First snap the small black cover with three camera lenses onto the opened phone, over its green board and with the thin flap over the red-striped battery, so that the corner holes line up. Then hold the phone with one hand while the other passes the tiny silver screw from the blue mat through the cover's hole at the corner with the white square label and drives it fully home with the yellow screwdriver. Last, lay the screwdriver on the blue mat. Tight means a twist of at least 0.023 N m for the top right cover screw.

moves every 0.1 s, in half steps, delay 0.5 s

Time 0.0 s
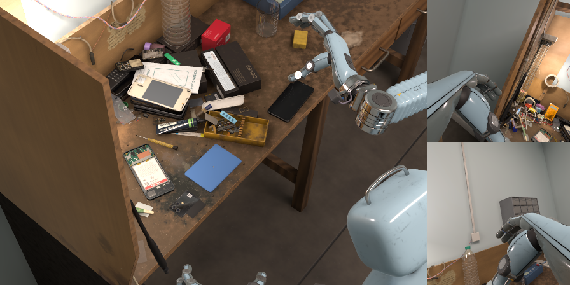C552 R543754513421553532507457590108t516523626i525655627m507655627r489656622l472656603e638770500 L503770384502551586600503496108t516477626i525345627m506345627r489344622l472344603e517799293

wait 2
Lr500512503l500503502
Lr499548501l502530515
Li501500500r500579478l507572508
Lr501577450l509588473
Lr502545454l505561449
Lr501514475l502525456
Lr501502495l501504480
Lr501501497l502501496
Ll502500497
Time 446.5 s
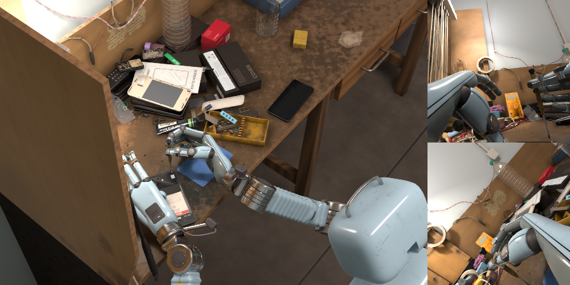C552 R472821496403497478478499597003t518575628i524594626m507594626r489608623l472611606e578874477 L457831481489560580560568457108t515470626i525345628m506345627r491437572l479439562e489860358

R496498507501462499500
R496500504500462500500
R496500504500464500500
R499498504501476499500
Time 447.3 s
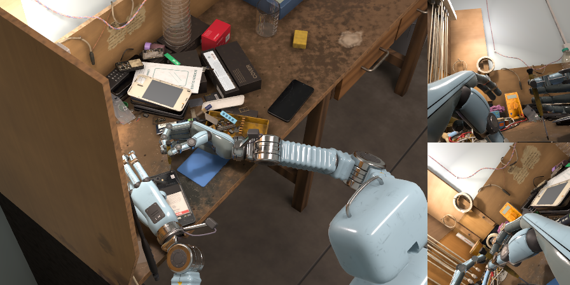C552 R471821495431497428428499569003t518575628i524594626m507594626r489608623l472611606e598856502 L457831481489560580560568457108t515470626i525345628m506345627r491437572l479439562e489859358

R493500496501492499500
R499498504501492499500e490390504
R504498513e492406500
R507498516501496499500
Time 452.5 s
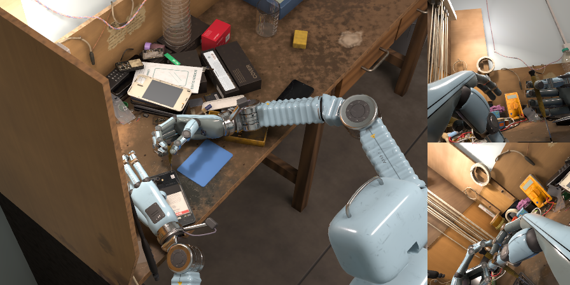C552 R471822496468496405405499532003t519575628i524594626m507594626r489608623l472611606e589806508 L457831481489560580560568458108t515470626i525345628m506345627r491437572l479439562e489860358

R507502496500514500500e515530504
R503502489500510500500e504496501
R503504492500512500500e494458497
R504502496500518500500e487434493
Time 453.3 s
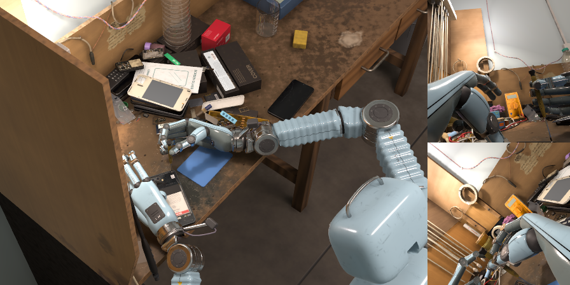C552 R471822496439497421421499561003t518575628i524594626m507594626r489608623l472611606e602817512 L457831481489560580560568457108t515470626i525345628m506345627r491437572l479439562e489860358

R503504497499514499500
R500504497499508499500
hold
hold
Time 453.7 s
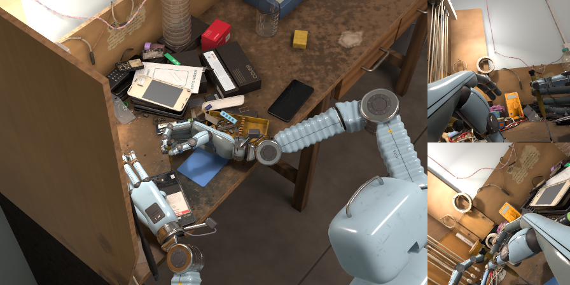C552 R472822496427497432432499573003t518575628i524594626m507594626r489608623l472611606e599804510 L457831481489560580560568457108t515470626i525345628m506345627r491437572l479439562e489860358

hold
R500502500
R500498500
R500496500
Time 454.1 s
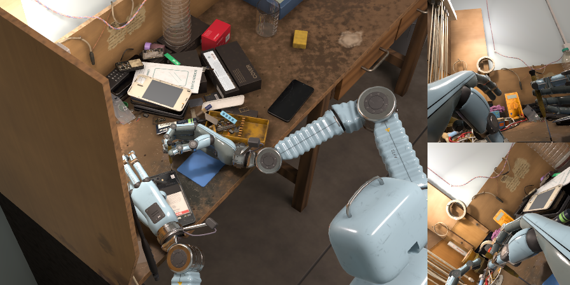C552 R472822496419497441441499581003t519575628i524594626m507594626r489608623l472611606e597801509 L457831481489560580560568458108t515470626i525345628m506345627r491437572l479439562e489860358

R501494499
hold
hold
hold
R497494500500496500500
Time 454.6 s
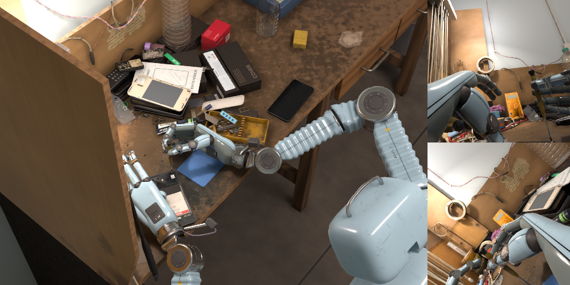C552 R472822496419497441441500581003t518575628i524594626m507594626r489608623l472611606e597801509 L457831481489560580560568457108t515470626i525345628m506345627r491437572l479439562e489860358

R499490501500492500500
R507494507501486501500
R514500514500482500500
R518502521500480500500
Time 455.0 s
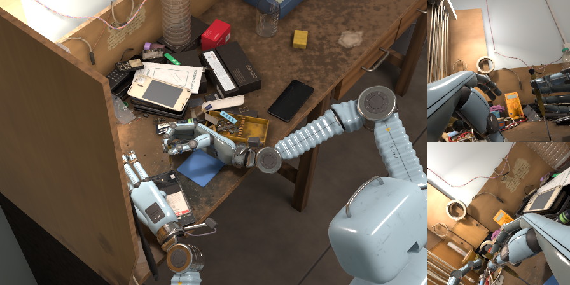C552 R472822496419497441441500581003t518575628i524594626m507594626r489608623l472611606e597801509 L457831481489560579560568457108t515470626i525345628m506345627r491437572l479439562e489859358

R520500520500478500500
R518500519500480500500
R515498516500482500500e528556509
R514498517500486500500e523556506
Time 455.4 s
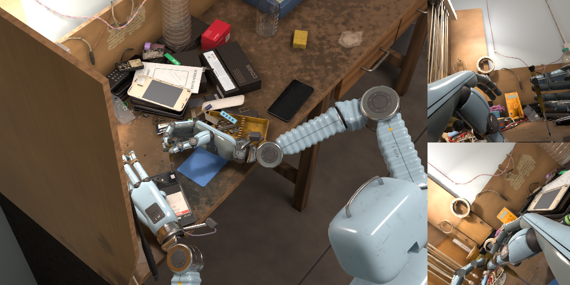C552 R473820497425497434434499576003t518575628i524594626m507594626r489608623l472611606e599802510 L457831481489560580560568457108t515470626i525345628m506345627r491437572l479439562e489860358

R512500521500490500500e514534503
R510500513500494500500e508508500
R504500504500496500500e503498500
R501500501e500498500
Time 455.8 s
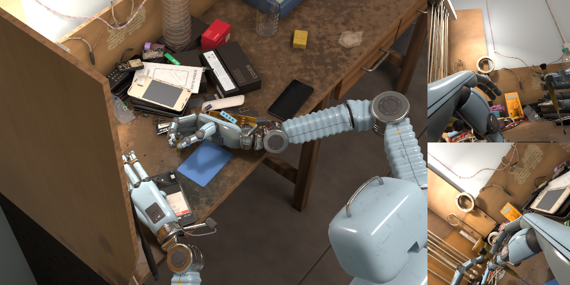C552 R477820500436497423423499564003t518575628i524594626m507594626r489608623l472611606e607810512 L457831481489560579560568457108t515470626i525345628m506345627r491437572l479439562e489859358

hold
hold
Ri500501501m501508502
Rm501509503
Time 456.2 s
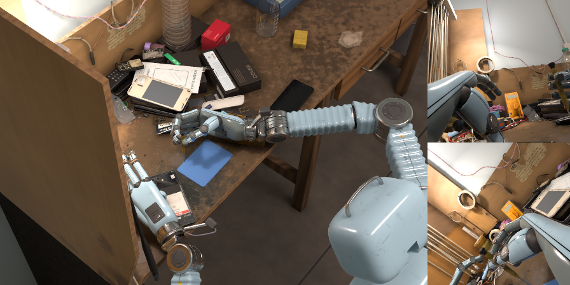C552 R479820503441497419419500559003t518575628i524594626m507594626r489608623l472611606e610817513 L457831481489560579560568457108t515470626i525345628m506345627r491437572l479439562e489859358

Rm501509503
Ri499497500m500507502
Ri498493498m499500500
Rt501505499i498491497m499496499
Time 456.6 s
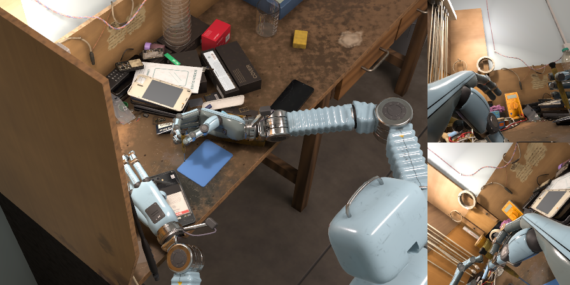C552 R479820503442497419419500558003t518575628i524594626m507594626r489608623l472611606e610817513 L457831481489560579560568457108t515470626i525345628m506345627r491437572l479439562e489859358

hold
hold
Ri500498499m500498499
Ri501496499m501497498
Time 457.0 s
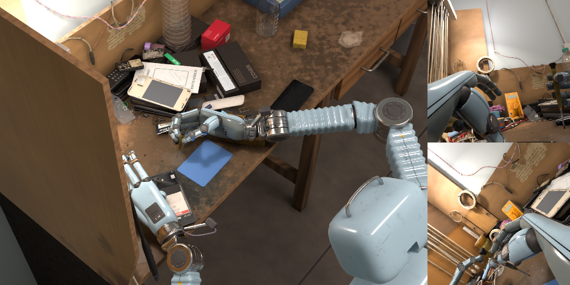C552 R479820503442497419419500558007t518579626i525598628m508605630r489608623l472611606e610817513 L457831481489560579560568457108t515470626i525345628m506345627r491437572l479439562e489859358

Ri500494498m501496497
Ri499491497m501495497
hold
Ri498491497m499496499
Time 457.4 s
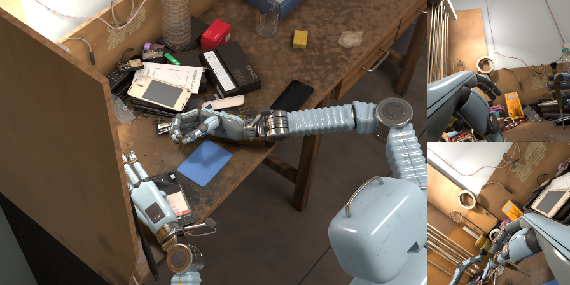C552 R479820503442497419419500558005t518578627i524597627m507601629r489608623l472611606e610817513 L457831481489560579560568457108t515470626i525345628m506345627r491437572l479439562e489859358

Ri497491497m498497500
Rm498498502
hold
Ri499491497m499501503
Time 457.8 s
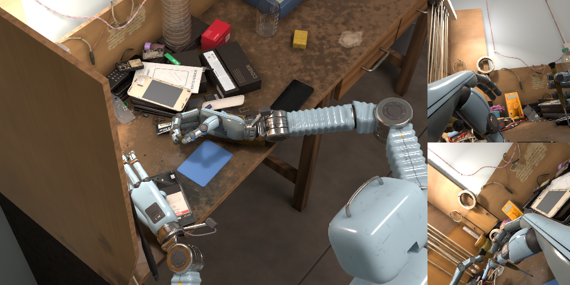C552 R479820503442497419419500558004t518577627i525596626m509599627r489608623l472611606e610817513 L457831481489560579560568457108t515470626i525345628m506345627r491437572l479439562e489859358

hold
hold
Ri500495498m502502498
Ri499494497m502505498
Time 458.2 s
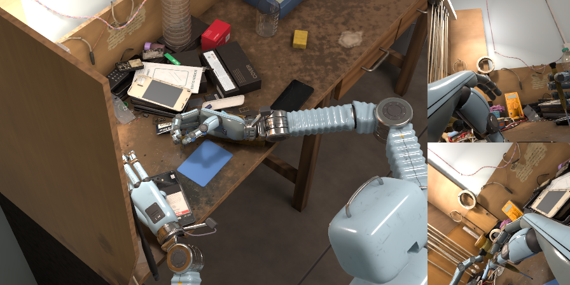C552 R479820503442497419419500558004t518576627i523595626m507598628r489608623l472611606e610817513 L457831481489560579560568457108t515470626i525345628m506345627r491437572l479439562e489859358

Ri499492497m502505498
Rm501501497
Ri498491496m500497499
Rm499496500
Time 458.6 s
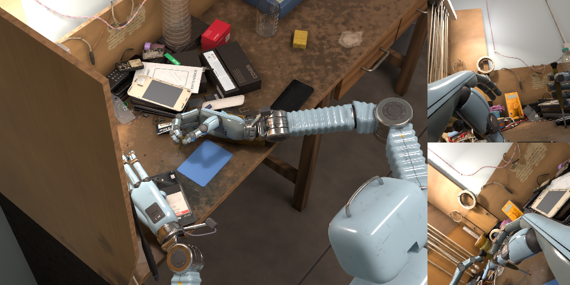C552 R479820503442497419419500558004t517577627i524595626m506599630r489608623l472611606e610817513 L457831481489560579560568457108t515470626i525345628m506345627r491437572l479439562e489859358

R499498499499500499500
R496496499496500496500
R492494494493500490500
R489492489493500487500
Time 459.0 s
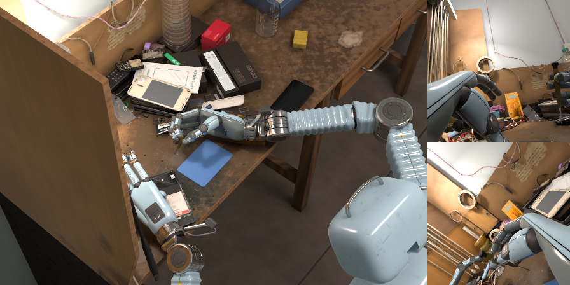C552 R479820503442497419419500558006t517577627i525595625m508603627r489608623l472611606e610817513 L457831481489560579560568457108t515470626i525345628m506345627r491437572l479439562e489859358

R488492481493500487500
R488496479492500489500
R486498477492500489500
R486498477492500489500
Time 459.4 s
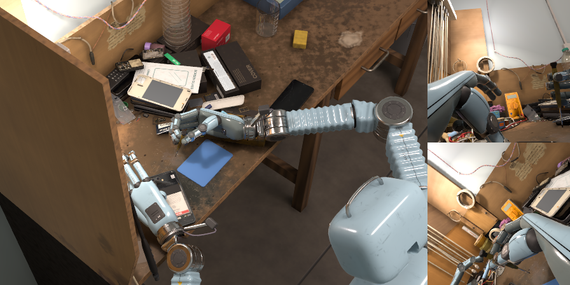C552 R479820503442497419419503558004t517577627i524594625m507601628r489608623l472611606e610816513 L457831481489560579560568457108t515470626i525345628m506345627r491437572l479439562e489859358

R486498480493500487500
R488500484493500487500
R492500491493500490500e489486494
R494502497496500493500
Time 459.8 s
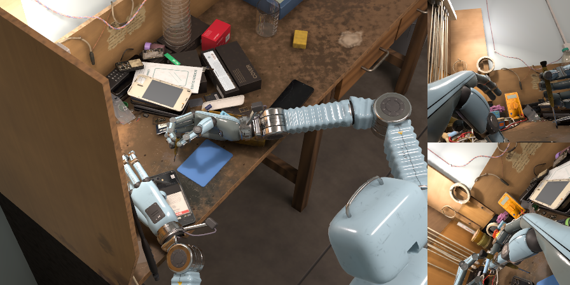C552 R476819499441497419420514558004t517576627i524594625m507600628r489608623l472611606e608811513 L457831481489560580560568457108t515470626i525345628m506345627r491437572l479439562e489860358

hold
hold
hold
hold
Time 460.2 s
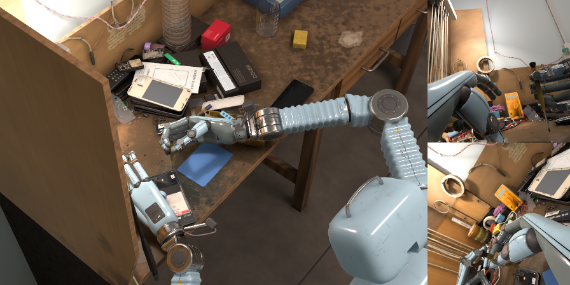C552 R473819495441498419421525557004t517576627i524594625m507600628r489608623l472611606e604807512 L457831481489560580560568457108t515470626i525345628m506345627r491437572l479439562e489860358

Re499520501
Re501546504
Re499558504
Re497558503
Re494558500
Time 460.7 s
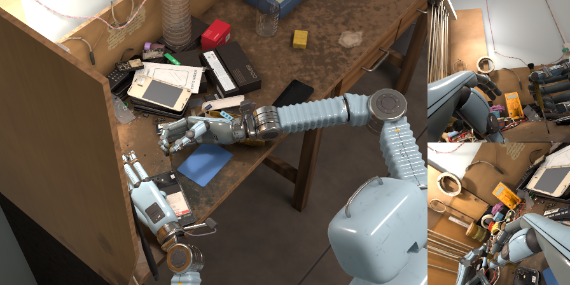C552 R472819495441498419422527556004t517576627i524594625m507600628r489608623l472611606e604807511 L457831481489560579560568457108t515470626i525345628m506345627r491437572l479439562e489860358

R500498500499500501500e494558497
R500500500e490564493
Re486566488
R500500500e483566486
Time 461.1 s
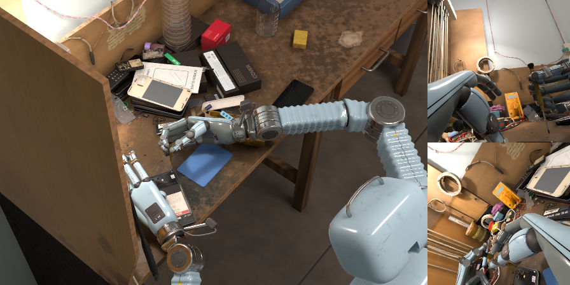C552 R472819495441498419422528556004t517576627i524594625m507600628r489608623l472611606e604814512 L457831481489560580560568457108t515470626i525345628m506345627r491437572l479439562e490859358

Re479566481
Re475566477
Re469564471
R500500500e465564467
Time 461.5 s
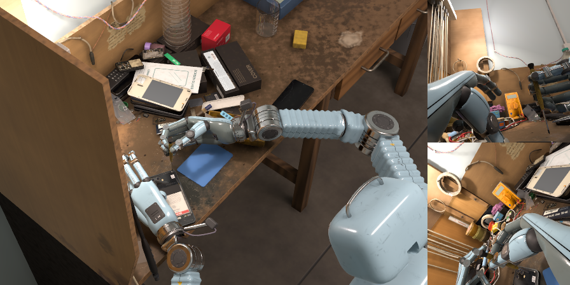C552 R472819495441498419422528556004t517576627i524594625m507600628r489608623l472611606e602828512 L457831481489560579560568457108t515470626i525345628m506345627r491437572l479439562e489859358

Re467554466
hold
hold
hold
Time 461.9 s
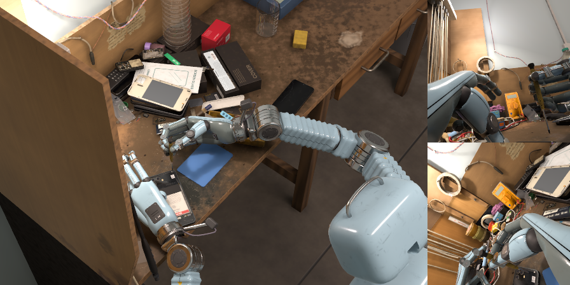C552 R472819495441498419422528556004t517576627i524594625m507600628r489608623l472611606e598842508 L457831481489560579560568457108t515470626i525345628m506345627r491437572l479439562e489859358

R497502500503496500500
R494504503506490500500
R496506504506482500500
R494506503503472500500
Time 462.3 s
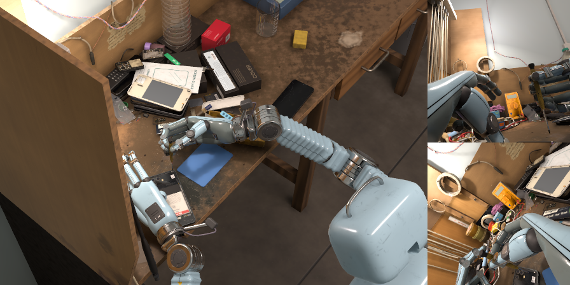C552 R472819495441498419422528556004t517576627i524594625m507600628r489608623l472611606e592852502 L457831481489560579560568457108t515470626i525345628m506345627r491437572l479439562e490859358

R494504503500466500500
R494502503500466500500
R494502503501468501500
R493502501501468501500
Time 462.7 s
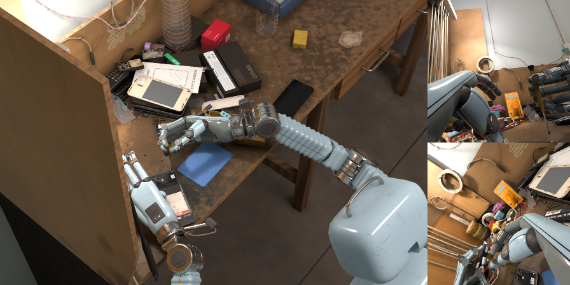C552 R472820495446500416419526552004t517576627i524594625m507600628r489608623l472611606e591851502 L457831481489560579560568457108t515470626i525345628m506345627r491437572l479439562e490859358

R494502500501474499500
R497500500501482499500
R500500500500488500500 L501502501
R499498499
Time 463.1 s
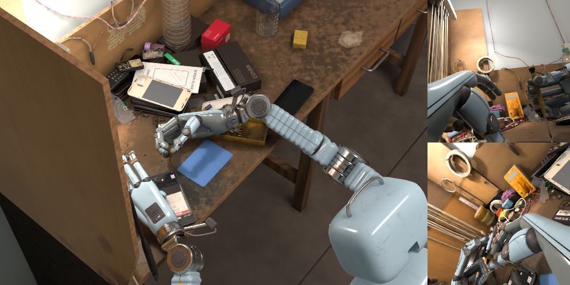C552 R472821495468500405408526531004t517576627i524594625m507600628r489608623l472611606e585847501 L457831481489560579560568457108t515470626i525345628m506345627r491437572l479439562e490859358

hold
hold
hold
hold
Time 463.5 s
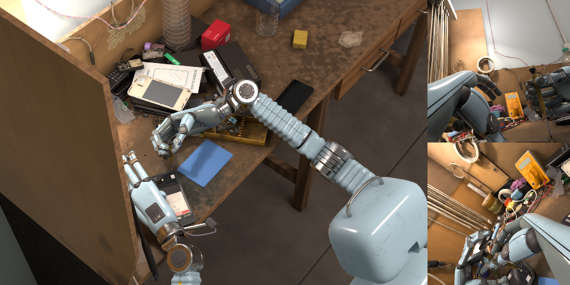C552 R471821495486500401404526514004t517576627i524594625m507600628r489608623l472611606e575840498 L457831481489560579560568458108t515470626i525345628m506345627r491437572l479439562e490859358

R501500501500498500500 L500502500
R500502503
hold
hold
hold
